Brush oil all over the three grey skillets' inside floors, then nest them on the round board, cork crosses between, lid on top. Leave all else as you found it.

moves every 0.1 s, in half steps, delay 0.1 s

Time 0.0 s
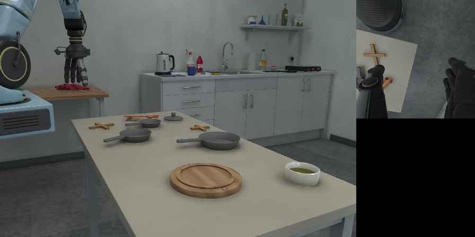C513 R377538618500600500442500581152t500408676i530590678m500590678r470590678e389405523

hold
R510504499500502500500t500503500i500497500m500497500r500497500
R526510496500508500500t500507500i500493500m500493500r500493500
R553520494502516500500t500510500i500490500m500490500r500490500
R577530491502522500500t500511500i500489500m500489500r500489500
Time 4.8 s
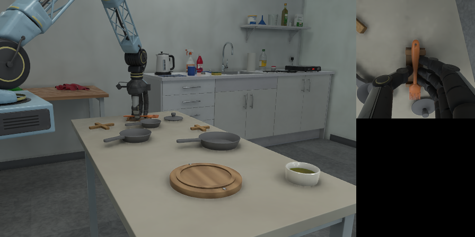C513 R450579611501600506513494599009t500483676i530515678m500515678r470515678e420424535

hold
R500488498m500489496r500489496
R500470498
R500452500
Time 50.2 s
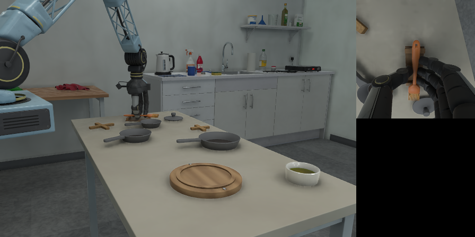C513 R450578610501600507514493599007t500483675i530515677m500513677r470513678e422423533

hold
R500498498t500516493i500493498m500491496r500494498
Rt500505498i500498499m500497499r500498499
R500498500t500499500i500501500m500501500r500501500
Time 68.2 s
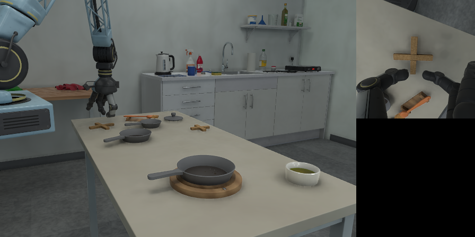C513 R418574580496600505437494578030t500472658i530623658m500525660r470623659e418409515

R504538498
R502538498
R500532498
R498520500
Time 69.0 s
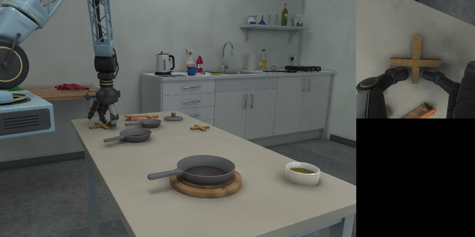C513 R419584580496600505437494578030t500472658i530623658m500525660r470623659e420414521

Rt500503500m500497500r500502498
Rt500505500m500495500
hold
Rt500504500m500495500
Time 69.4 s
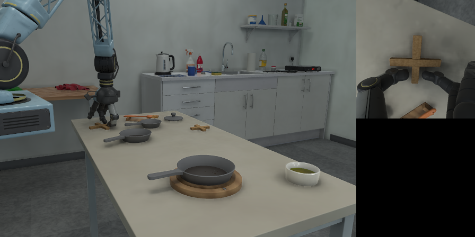C513 R419584580496600505437494578024t500475658i530623658m500522660r470622659e420414521

Rt500503500m500495500
Rt500503500m500495500
Rt500503500m500495500
Rt500504500m500495500
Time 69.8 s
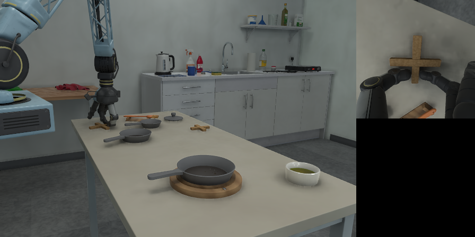C513 R419584580496600505437494578015t500478658i530623658m500517660r470622659e420414521

Rt500504500m500495500
Rt500500499i500501499m500499499
Rt500502498i500499500m500496497r500501499
Ri500497503m500495497r500498502
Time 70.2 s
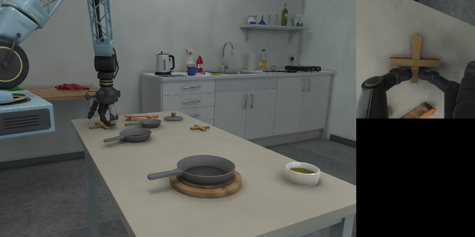C513 R419584580496600505437494578012t500480659i530623658m500515661r470622659e420413521

R500490500t500503498i500496503m500495498r500496503
R500472500i500497502r500496503
R500454498t500503499i500497502m500495498r500497502
R500444498t500504498i500493505m500494497r500499501
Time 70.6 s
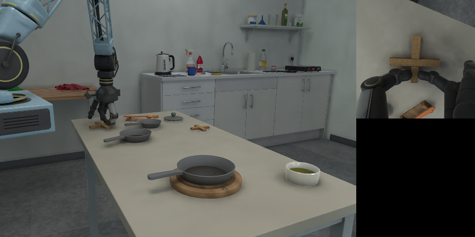C513 R418580580496600505437494578011t500480658i530617663m500514660r470614666e419411517

R500452500t500505498i500492506m500493497r500499500
R500472500i500492505m500492497r500499501
R500490500t500506497i500492505m500492496r500497502
Ri500492505m500491496r500494504
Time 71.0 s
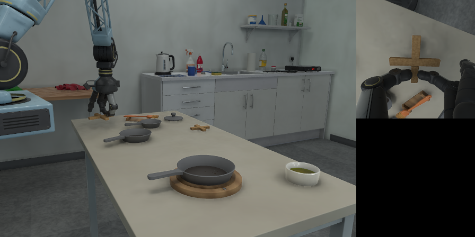C513 R418572580496600505437494578010t500480658i530609669m500514660r470612667e417407512

Ri500492505r500496503
Ri500492504
hold
R502490496
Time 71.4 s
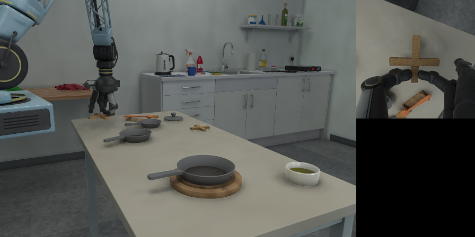C513 R418572580496600505437494578010t500480658i530600674m500514660r470607671e417407512

R507474490i500496502m500491495
R522466471
R540468445
R557478424
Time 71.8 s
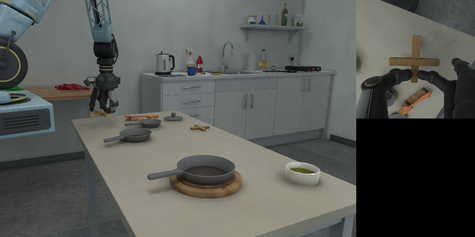C513 R421567576496600505437494578010t500480658i530596676m500514660r470608670e417403504

R564488412498500500500
R566496408
R567500406
R569498406
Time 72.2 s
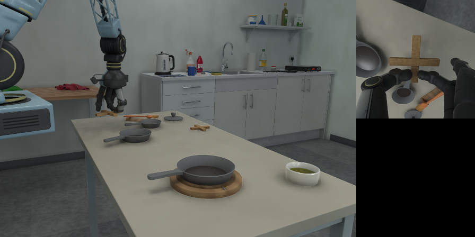C513 R434565558496600505437494578010t500480658i530595676m500514660r470608670e420400491

R569498406498500498500
R567498406
R566498408
R567498406
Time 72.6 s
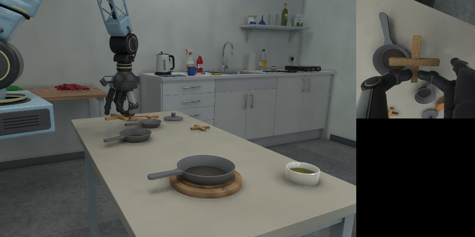C513 R448565538497600504437495578010t500480658i530595676m500514660r470608670e422398479

R569500406
R569498406496500498500
R567498406
R566498408
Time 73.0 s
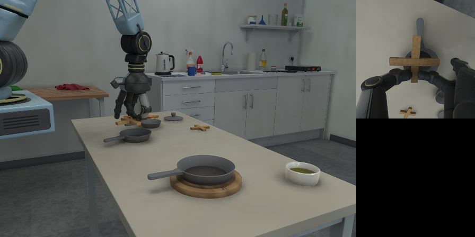C513 R462564519497600504437496577010t500480658i530595676m500514660r470608670e424398468

R567498406
R567498406498502498500
R567498406
R566498408496500498500
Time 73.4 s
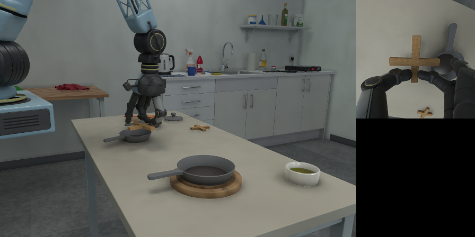C513 R476564500498600503437496578010t500480658i530595676m500514660r470608670e427399458

R569500406
R566500408
R567498406
R567498406498500498500
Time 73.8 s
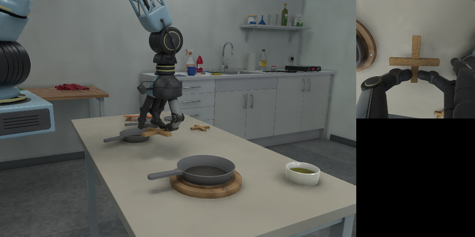C513 R490564481498600502437497578010t500480658i530595676m500514660r470608670e431401448

R567498406
R567500406
R567498406498502498500
R564500410
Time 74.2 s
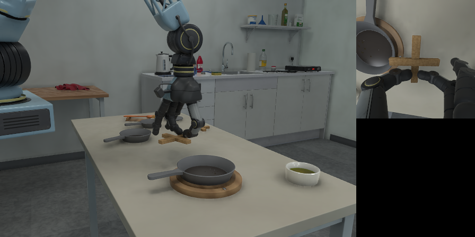C513 R504564461499600502437497578010t500480658i530595676m500514660r470608670e436405438

R564502412496500498500
R558512420
R549524431498500498500
R533538452
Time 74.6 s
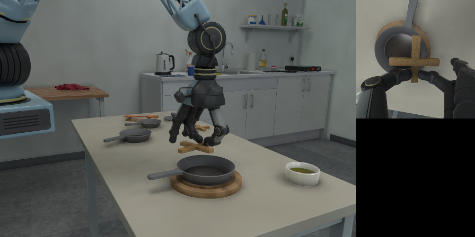C513 R517565444499600501437499578010t500480658i530595676m500514660r470608670e442411430

R516550477
R504552494
R500542502
R498528502
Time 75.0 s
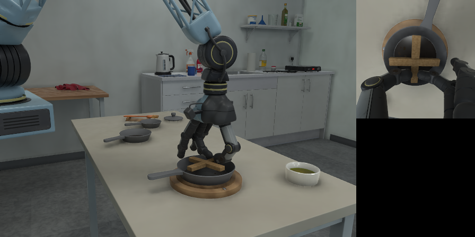C513 R520574439499600501437499578010t500480658i530595676m500514660r470608670e447416427

R498516502
R498508500
hold
hold
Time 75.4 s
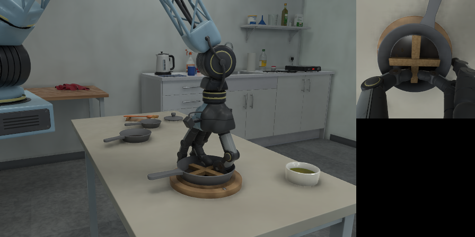C513 R520578439500600501437499578010t500480658i530595676m500514660r470608670e450418428

R500500500
hold
Rt500503499m500495497
Rt500500499m500499500
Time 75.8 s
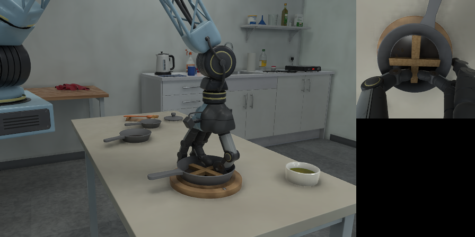C513 R520578439500600501437499578010t500480658i530595676m500514660r470608670e450418428

Rt500499500m500501500
hold
Rt500498500m500502500
Rt500498500m500502500
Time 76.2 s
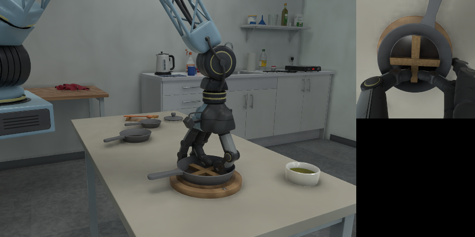C513 R520578439500600501437499578011t500480658i530595676m500514660r470608670e450418428

Rt500497500m500503500
Rt500499500
hold
hold
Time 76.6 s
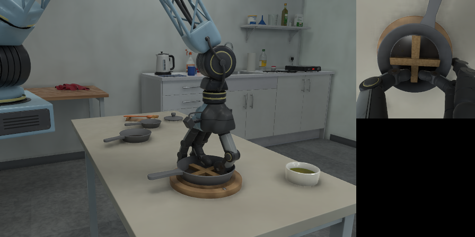C513 R520578439500600501437499578016t500477658i530595676m500517660r470608670e450418428

R500492500
R500480500
R500462500i500507497m500502500r500504497
R500448500t500501500i500517491r500507495
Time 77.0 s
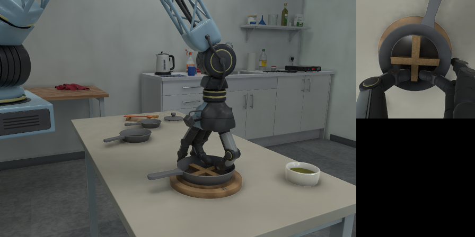C513 R520575439500600501437500578017t500478658i530595676m500517660r470608670e447416428

R500446500i500517490
R500456502i500515490r500512490
R500472500i500512491
R500486500i500512490r500506495
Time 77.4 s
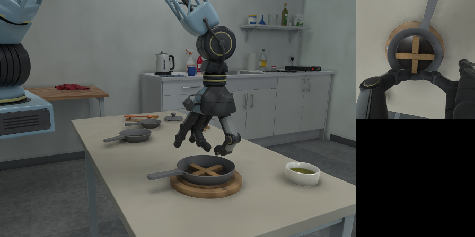C513 R520565439500600500437500578018t500478658i530613666m500519660r470615666e442411429

R500494500i500509492
Ri500506495
Rr500505496
Rr500505496
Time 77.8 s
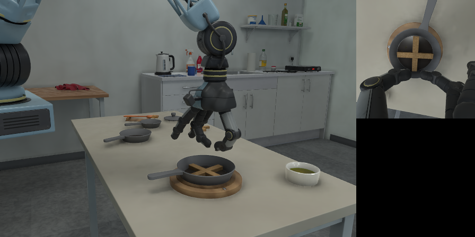C513 R520564439500600500437500578018t500478658i530624657m500519660r470616665e441411429

Rr500505496
Rt500498503i500498502m500502503r500502499
Rt500484514i500491508m500517513r500493505
Rt500459521i500479515m500543520r500485510
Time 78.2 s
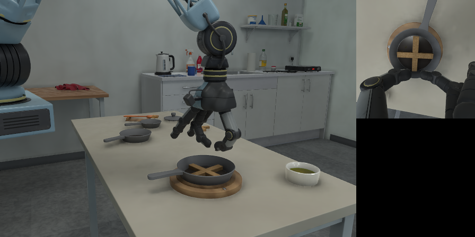C513 R520564439500600500437500578018t500478658i530624657m500520661r470620661e441411429

Rt500441517i500472518m500559516r500477514
Rt500446507m500554505r500477512
Rt500462498i500483508
Rt500479496m500515497r500491504
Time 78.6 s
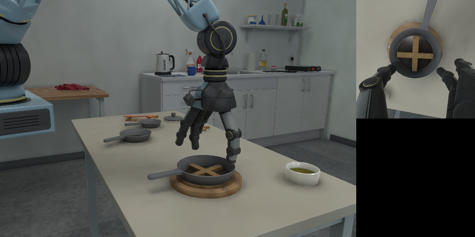C513 R520564439500600500437500578124t500428680i530599675m500575681r470599674e441411429

Ri500495502
hold
R495500508t500503499i500496500m500496500r500496500
R484500523t500505500i500495500r500495500
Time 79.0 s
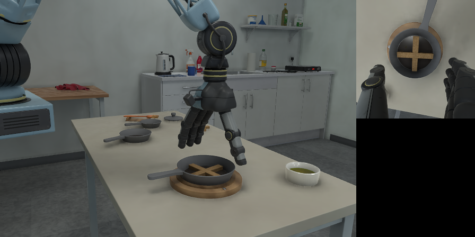C513 R520564439500600500437500578152t500407676i530591678m500590678r470590678e441411429

R469498546500498500500m500496500
R453498569t500502499i500496500m500497500r500496500
R442500584500496500500t500501500i500499500m500499500r500499500
R438500590t500509503i500495501m500495501r500495501
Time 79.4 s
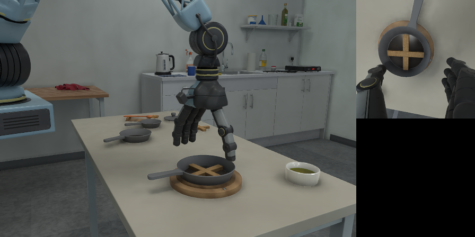C513 R513564450500600500436500577148t500413677i530584678m500584679r470584678e438407436

R436500592500496500500t500501500i500499500m500500499r500499500
R438498592t500504501i500498500m500498500r500498500
R438498592t500511502i500494501m500495501r500494501
R438500590502496502500t500498499i500501500m500501500r500501500
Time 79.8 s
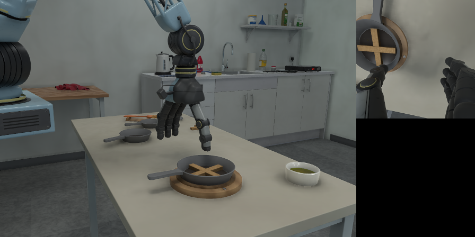C513 R500564469501600500435501576143t500416678i530582679m500582679r470582679e433402446

R438500590t500496498i500502499
R438500592500496502500t500493497i500504499r500504499
R437500594m500502499
R438500592502496500500
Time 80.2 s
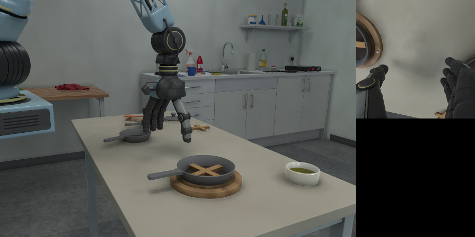C513 R486564487500600500433500574144t500415677i530583678m500583679r470583679e429400456

R438500590502496500500
R438498590
R438500592500496502500
R438500592
